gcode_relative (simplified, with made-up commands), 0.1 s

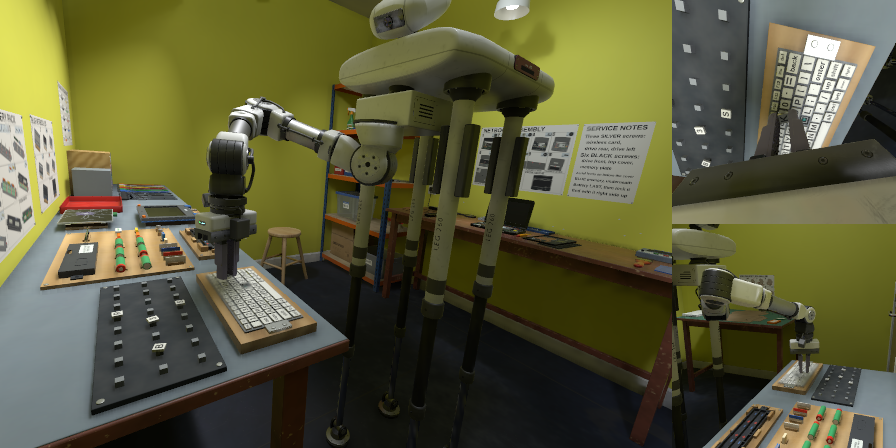R 625 15 48, 1 0 -100, -92 -39 -1, 14. Base. Camera 803 602 284, -59 -78 -21, -81 59 8

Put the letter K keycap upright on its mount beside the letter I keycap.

G91 G1 X-8.7 Y3.1 Z-3.5 A-0.1 B-0.1 C-5.9 S9.6
